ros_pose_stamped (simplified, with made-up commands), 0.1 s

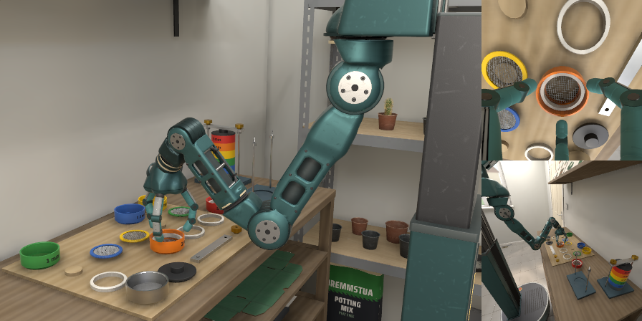R 480 79 60, 0 0 -100, -97 22 0, 77, tips 0 -47 152, 41 23 152, -41 23 152. Base. Camera -184 979 509, 45 -86 -25, -88 -47 2
pose: {position: {x: 0.4802, y: 0.0794, z: 0.0598}, orientation: {x: -0.623, y: 0.782, z: 0.000, w: 0.001}}
gripper: {position: 0.0772}
thumb: {thumb_x: 0.0000, thumb_y: -0.0470, thumb_z: 0.1520}
index: {index_x: 0.0406, index_y: 0.0235, index_z: 0.1524}
middle: {middle_x: -0.0405, middle_y: 0.0234, middle_z: 0.1525}
base: {forward: 0.0000, left: 0.0000, turn_left: 0.000}

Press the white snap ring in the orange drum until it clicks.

pose: {position: {x: 0.4803, y: 0.0795, z: 0.0607}, orientation: {x: -0.623, y: 0.782, z: 0.000, w: 0.001}}
gripper: {position: 0.0776}
thumb: {thumb_x: 0.0000, thumb_y: -0.0465, thumb_z: 0.1520}
index: {index_x: 0.0413, index_y: 0.0231, index_z: 0.1524}
middle: {middle_x: -0.0409, middle_y: 0.0235, middle_z: 0.1525}
